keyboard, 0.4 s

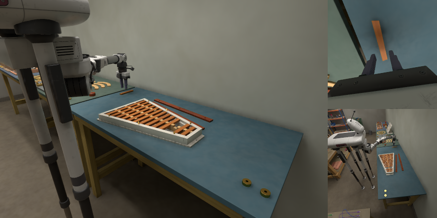R -318 411 1432, 0 100 0, 77 0 -64, 37. Base. Camera 468, 0 39 92, 100 1 0

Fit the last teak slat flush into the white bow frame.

> f14
